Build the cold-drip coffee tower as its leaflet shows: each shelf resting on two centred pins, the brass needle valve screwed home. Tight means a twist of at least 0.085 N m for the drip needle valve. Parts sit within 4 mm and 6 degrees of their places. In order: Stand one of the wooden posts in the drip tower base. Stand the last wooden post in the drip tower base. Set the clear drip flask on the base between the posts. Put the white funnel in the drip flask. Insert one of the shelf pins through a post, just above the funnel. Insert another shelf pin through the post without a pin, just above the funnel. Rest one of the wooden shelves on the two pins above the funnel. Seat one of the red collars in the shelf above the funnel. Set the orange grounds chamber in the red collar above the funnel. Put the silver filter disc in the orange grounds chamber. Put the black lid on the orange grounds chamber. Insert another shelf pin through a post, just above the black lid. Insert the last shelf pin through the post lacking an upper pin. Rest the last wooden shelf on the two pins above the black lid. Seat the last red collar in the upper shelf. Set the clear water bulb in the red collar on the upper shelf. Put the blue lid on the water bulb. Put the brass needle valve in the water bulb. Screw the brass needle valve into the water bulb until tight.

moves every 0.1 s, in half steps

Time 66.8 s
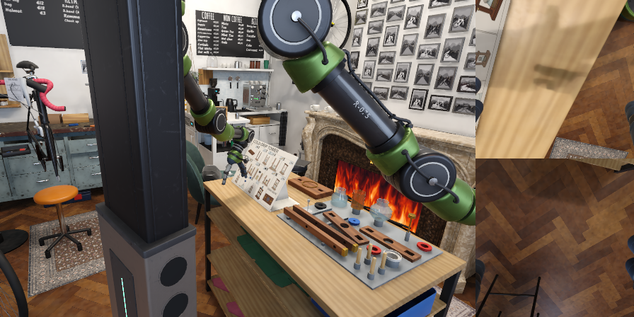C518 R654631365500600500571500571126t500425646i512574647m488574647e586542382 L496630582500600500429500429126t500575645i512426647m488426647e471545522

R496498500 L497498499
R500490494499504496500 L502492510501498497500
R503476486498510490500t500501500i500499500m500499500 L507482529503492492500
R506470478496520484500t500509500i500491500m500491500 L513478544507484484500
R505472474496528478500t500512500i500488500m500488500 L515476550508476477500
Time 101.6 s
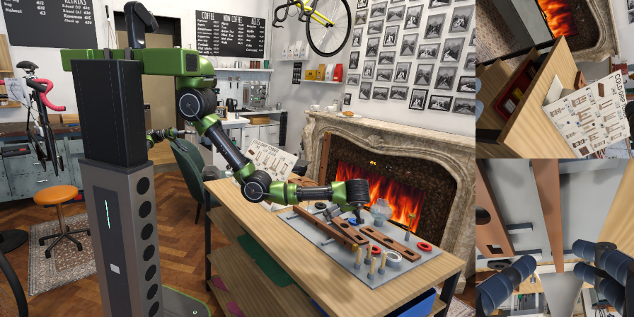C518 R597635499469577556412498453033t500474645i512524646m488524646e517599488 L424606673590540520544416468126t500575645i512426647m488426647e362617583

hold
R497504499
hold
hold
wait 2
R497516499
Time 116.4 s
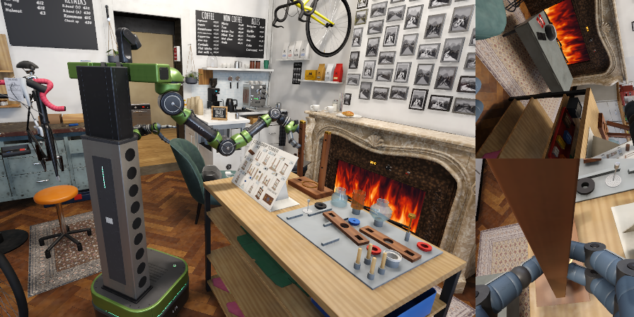C518 R589596630540576448411518457014t500485644i512516646m488516646e481598624 L373616761589540522545416469126t500575645i512426647m488426647e314627670

hold
hold
Rt500522489i500480491m500479491
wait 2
R499512503499502498500
R500526506499506496500
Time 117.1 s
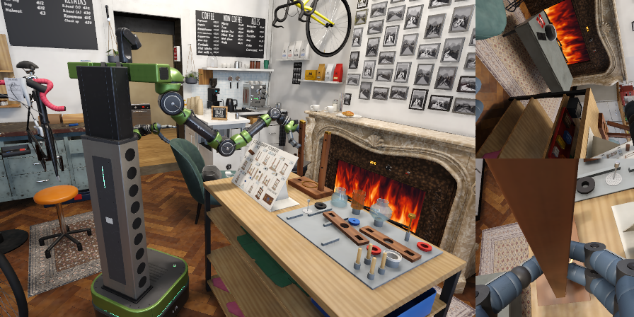C518 R589596630540576449411519458014t500485644i512515646m488516646e481598623 L373616761589540522545416469126t500575645i512426647m488426647e314627670

R500532506
R499528503
R497520499
R497516497
R495510493
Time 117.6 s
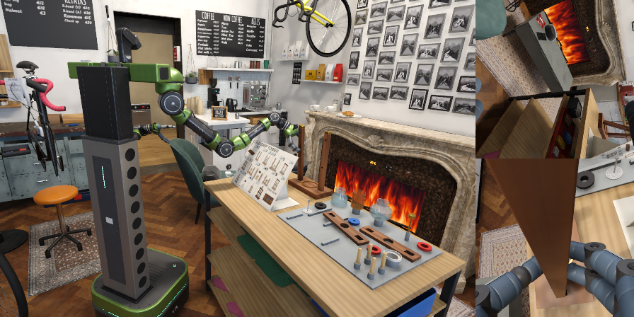C518 R590602631540575448411520460014t500485644i512515646m488516646e479600623 L373616761589540522545416469126t500575645i512426647m488426647e314627670

R494504490
R494498491498500501500
R497496497494500502500
R504494511489500504500
R513494527482498509500
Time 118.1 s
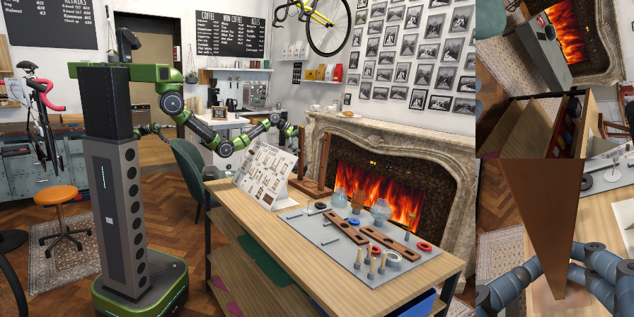C518 R590603630539574445410517459014t500485644i512516646m488516646e479600624 L373616761589540522545416469126t500575645i512426647m488426647e314627670

R517494536478498511500
R519496542477498511500
R517498543477498511500
R516500541478498511500
R513506532484498508500
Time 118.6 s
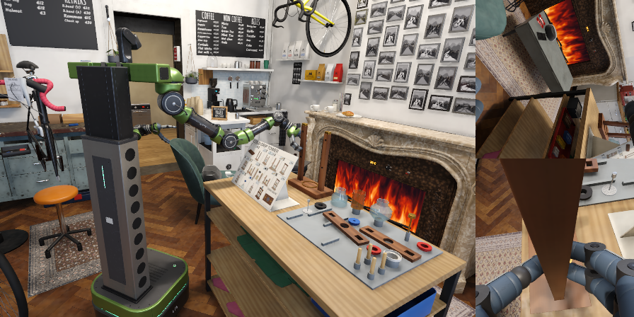C518 R594603638534567434410502456014t500485644i512516646m488516646e485590631 L373616761589540522545416469126t500575645i512426647m488426647e314627670

R506510521
R503514512
R498516507
R498518501t500521490m500479490
R496518500
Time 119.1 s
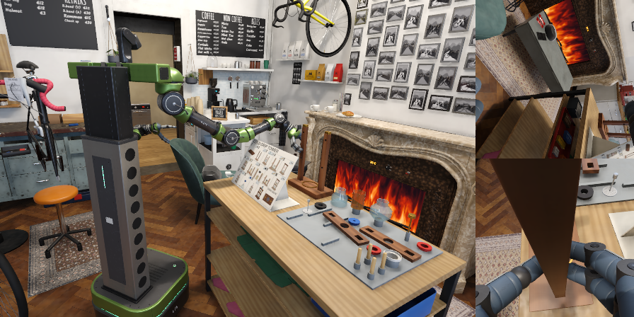C518 R596606642533565432410499456014t500485644i512516646m488516646e486587633 L373616761589540522545416469126t500575645i512426647m488426647e314627670

R497512499
hold
hold
hold
Rt500516493i500484493m500484493
R497502497500502500500t500506498i500495498m500494498
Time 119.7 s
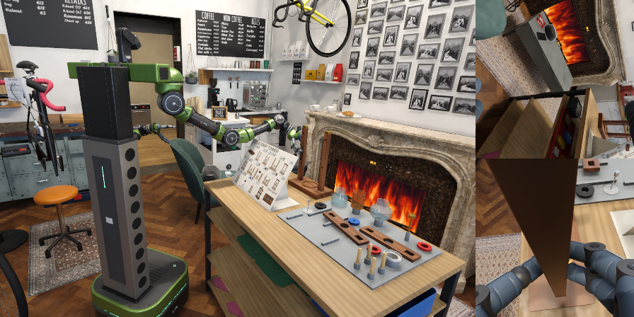C518 R596608642533565432410499456014t500484644i512515646m488516646e485587633 L373616761589540522545416469126t500575645i512426647m488426647e314627670

Rt500499500i500501500m500501500
R497502497500500500500t500498500i500502500m500502500
Rt500497500i500503500m500503500
R496500500t500496500i500504500m500504500
R490486513t500493501i500506500m500506500
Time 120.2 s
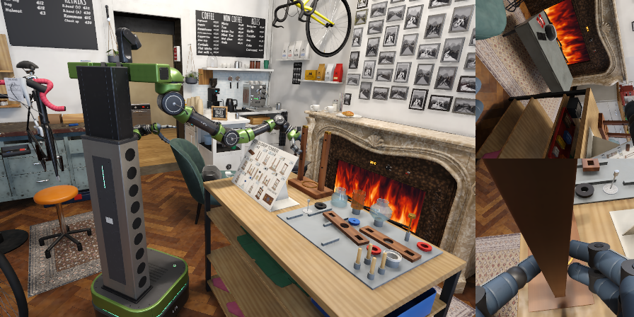C518 R596608642533565431410499456021t500481644i512519646m488519646e485587633 L373616761589540522545416469126t500575645i512426647m488426647e314627670

R481468527
R466448539506498500500i500504500
R449436544513498501500
R426426542523494499500
R407418537532490498500m500501500
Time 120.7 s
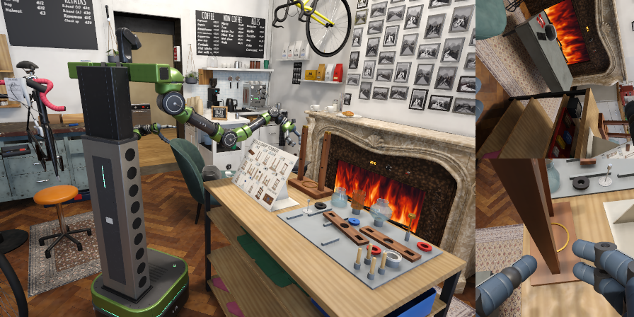C518 R586597650535571439411503454032t500475645i512524646m488524646e482589636 L373616761589540522545416469126t500575645i512426647m488426647e314627670

R393418529538486498500
R383420520538482498500
R382424512536480494500
R383430510536480492500
R400440508528484493500
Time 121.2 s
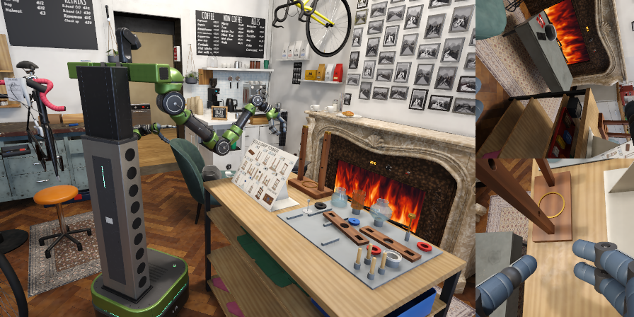C518 R564582655544582463418519446033t500475645i512524646m488525646e473601634 L373616761589540522545416469126t500575645i512426647m488426647e314627670

R421452508517490495500
R453470506
R477486503
hold
hold
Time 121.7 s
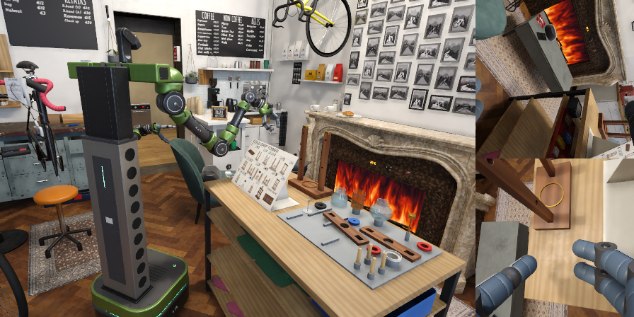C518 R554576656547583472421525444033t500475645i512524646m488525646e471603634 L373616761589540522545416469126t500575645i512426647m488426647e314627670

hold
hold
B497497500
B493490500
B488483500
B482477499
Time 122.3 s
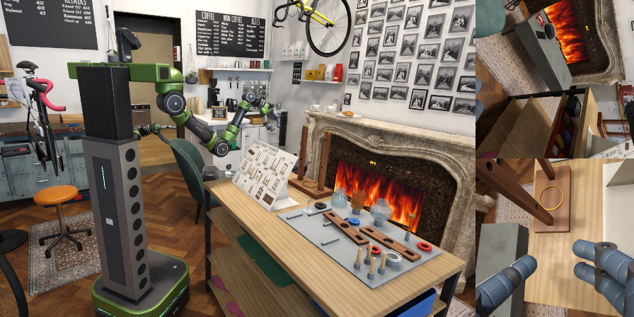C518 R556576653547583471421525444033t500475645i512524646m488525646e473603630 L375616758589540522545416470126t500575645i512426647m488426647e316627665

B477471499
B473465499
B470460499
B466456499
B463452499
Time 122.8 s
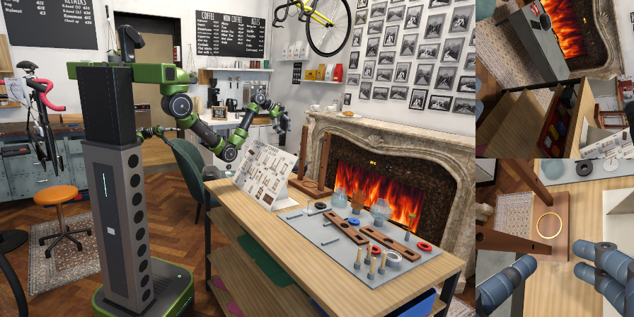C518 R568576629547583471421525444033t500475645i512524646m488525646e485603607 L388616735589540522545416469126t500575645i512426647m488426647e328627643

B461449499
B460447499
B458446499
B458445498
B458445498
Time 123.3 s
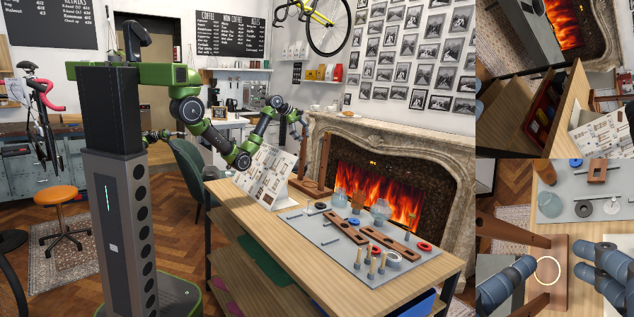C518 R586576596547584471421525445033t500475645i512524646m488525646e503603574 L406616702589540522545416469126t500575645i512426647m488426647e346627611

B459447499
B461449499
L496500500 B463452499
B466455499
B470460499
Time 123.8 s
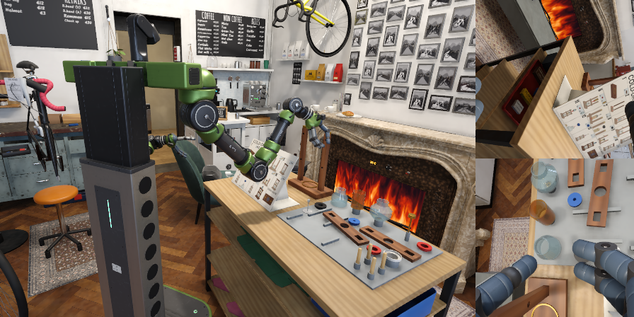C518 R603576564547584471420525445033t500475645i512524646m488525646e519603543 L424616671589540521545416469126t500575645i512426647m488426647e363627580

B474465499
B477470499
B482476499
B487483500
B492490500
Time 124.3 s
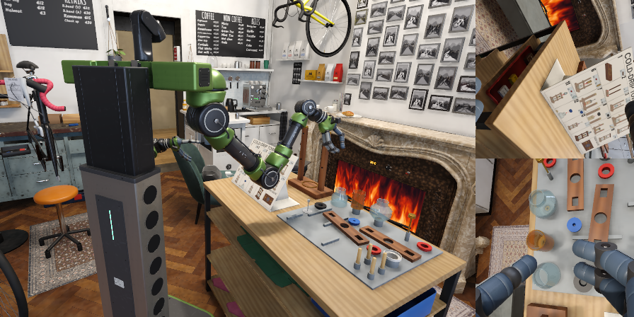C518 R612576546546584471420525445033t500475645i512524646m488525646e528603526 L433615654589540521545416469126t500575645i512426647m488426647e372627564

hold
hold
hold
hold
hold
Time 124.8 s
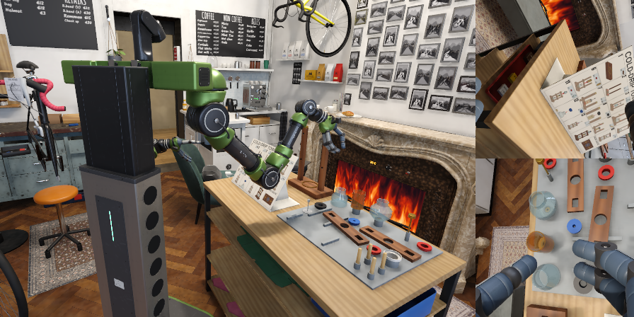C518 R612576546547583471420525445033t500475645i512524646m488525646e529603525 L433616654589540521545416469126t500575645i512426647m488426647e372627563

hold
hold
hold
R499500503t500498500i500501500m500501500
R506516510501498502500t500490500i500510500m500510500
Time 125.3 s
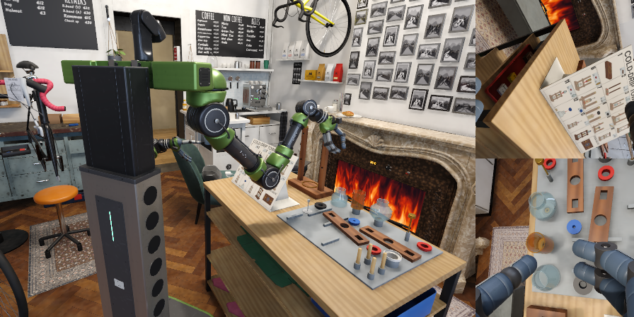C518 R613576546547584471420525445033t500475645i512525646m488525646e529603525 L433616653589540521545416469126t500575645i512426647m488426647e372627563

R514536520501494504500t500483500i500517500m500517500
R527558535501486513500
R534574547501480519500
R541580555503474525500t500496500
R544584556504470526500
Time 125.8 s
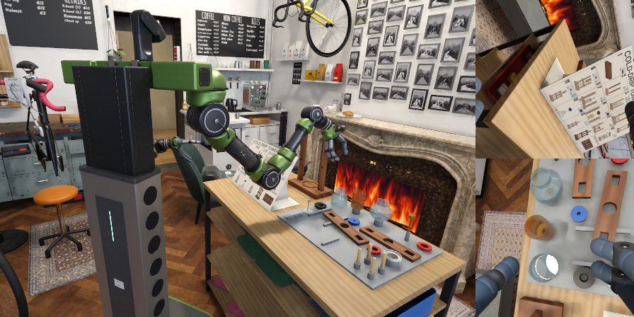C518 R618589554541588476424517437066t500458645i512541646m488541646e529603524 L433616653589540521545416469126t500575645i512426647m488426647e372627563

R544584556505470528500
R544584556507468528500
R540586553507468528500
R540588551507468528500
R535590544506470526500
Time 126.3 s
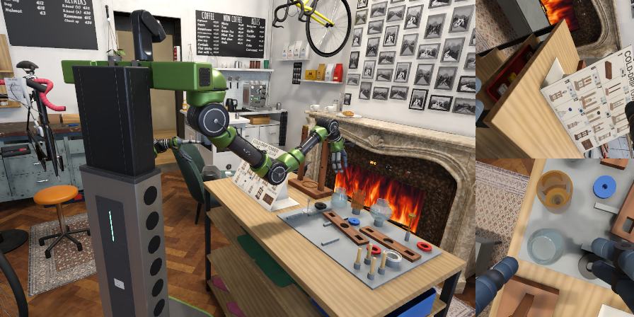C518 R628608567525596486438504421067t500457645i512541646m488541646e536596524 L433616653589540521545416469126t500575645i512426647m488426647e372627563

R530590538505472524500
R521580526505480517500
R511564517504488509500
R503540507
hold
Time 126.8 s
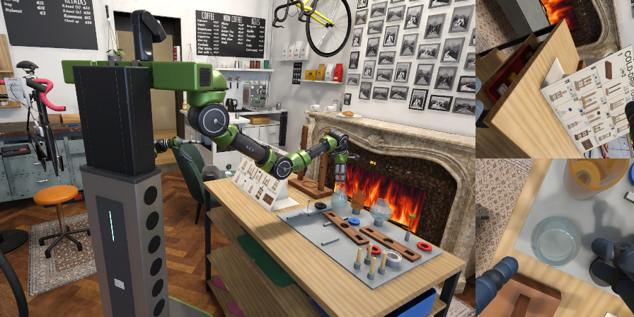C518 R632625573515598490449499414067t500457645i512541646m488541646e540591524 L433616653589540521545416469126t500575645i512426647m488426647e372627563

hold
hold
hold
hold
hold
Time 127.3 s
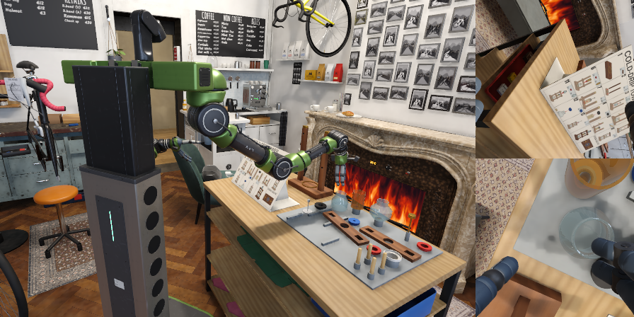C518 R632626573515598491449500414067t500457645i512541646m488541646e540591524 L433616653589540521545416469126t500575645i512426647m488426647e372627563

R495480493497502503500
R492468484495504504500
R487468462496502501500
R483486446502500499500
R485510450504496499500
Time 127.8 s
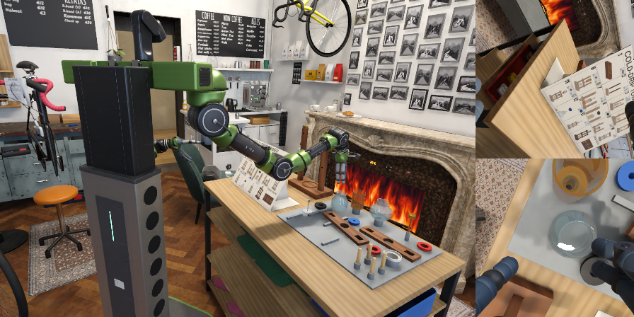C518 R631621568514598489448498414067t500457645i512541646m488541646e540593522 L433616653589540521545416469126t500575645i512426647m488426647e372627563

R489526466504496499500
R494524485
hold
hold
hold
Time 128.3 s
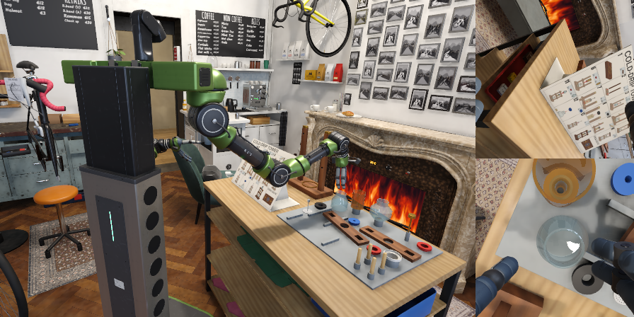C518 R630626564515599491450500413067t500457645i512541646m488541646e538597519 L433616653589540521545416469126t500575645i512426647m488426647e372627563

hold
R494514491
R491532488
R490546487
R494546490t500504500i500496500m500496500
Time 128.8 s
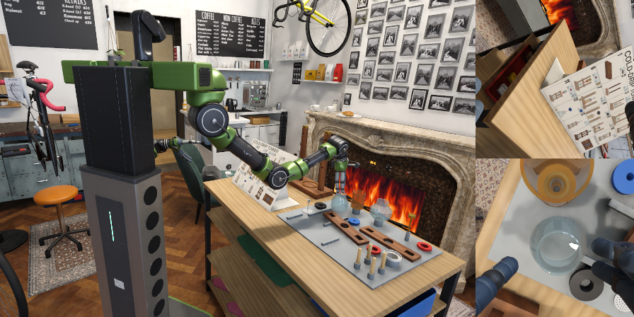C518 R629631562515599491450499413067t500457645i512541646m488541646e536599518 L433616653589540521545416469126t500575645i512426647m488426647e372627563

R495544493t500505500i500495500m500495500
R497536497t500505500i500495500m500495500
R497524499t500505500i500495500m500495500
Rt500505500i500495500m500495500
R497502499t500505500i500495500m500495500
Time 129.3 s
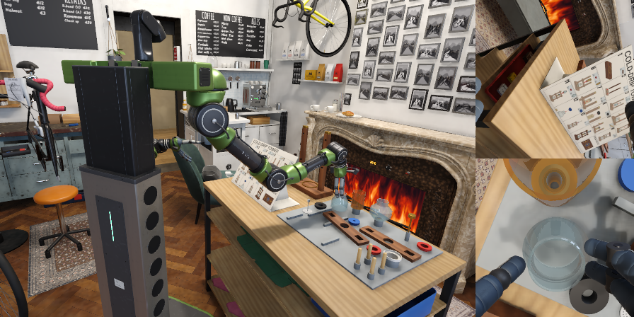C518 R629638562515599491450499413054t500464645i512535646m488535646e535601517 L433616653589540521545416469126t500575645i512426647m488426647e372627563

Rt500505500i500495500m500495500
Rt500505500i500495500m500495500
Rt500505500i500495500m500495500
Rt500499500i500495500m500500501
Rt500503500i500498500m500498500
Rt500509498i500494499m500493499
Rt500516496i500491498m500489497
Rt500516495i500489497m500488497
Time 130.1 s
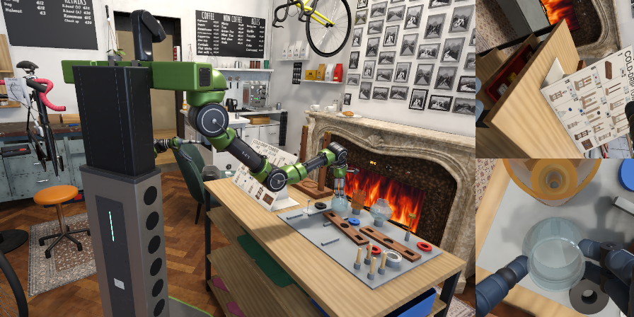C518 R629638562515599491450499413042t500471645i512529647m488530647e534601517 L433616653589540521545416469126t500575645i512426647m488426647e372627563

Rt500516496i500487497m500487497
R497486499
R497466499t500515496
R494444502
R489428504
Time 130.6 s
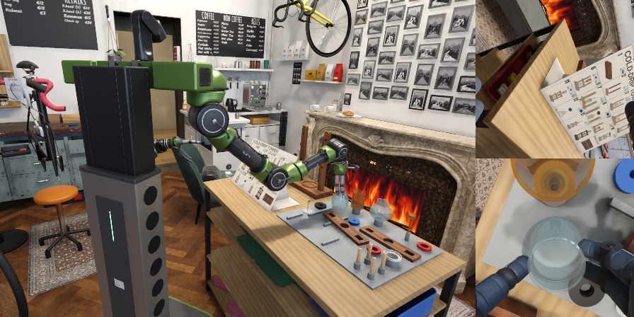C518 R628632562515599491450500413041t500471645i512529647m488530647e535601517 L433616653589540521545416469126t500575645i512426647m488426647e372627563

R470420516
R445412528
R420416542
R400428552498502501500
R390446563495504498500
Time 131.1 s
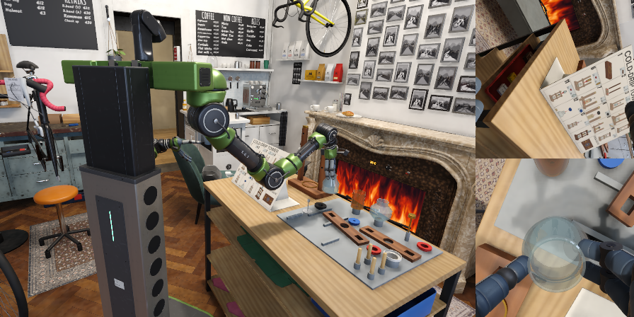C518 R614616570515598491450500414041t500471645i512529647m488530647e532602521 L433616653589540521545416469126t500575645i512426647m488426647e372627563

R386462571489508494500
R391476582485510489500
R397488593485508489500
R415498605488504492500
R438510615493498494500
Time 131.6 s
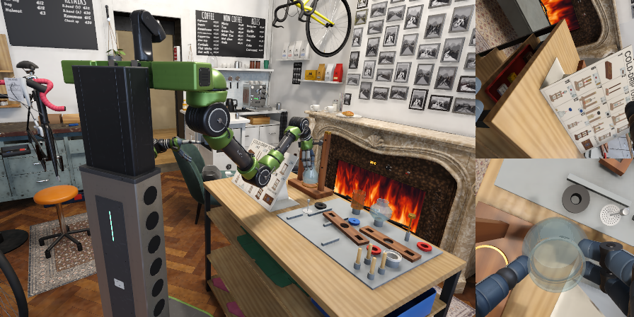C518 R593612589521596481445495416041t500471645i512529647m488530647e520605533 L433616653589540521545416469126t500575645i512426647m488426647e372627563

R473518622499494498500
R507526622505488502500
R541532615509484507500
R567536603515478511500
R574540583516478513500
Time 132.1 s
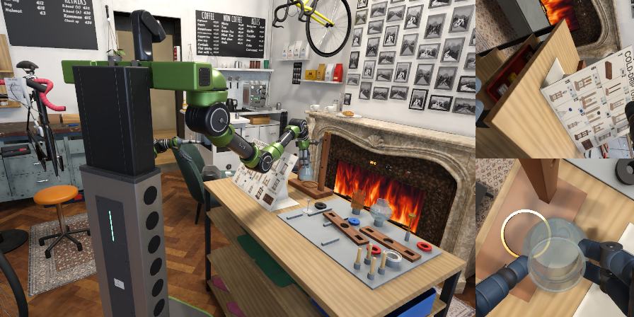C518 R597618613520597485453496412041t500471645i512529647m488530647e523593545 L433616653589540521545416469126t500575645i512426647m488426647e372627563

R568544557514484509500
R547544533511490506500
R526538516
R510526504
hold
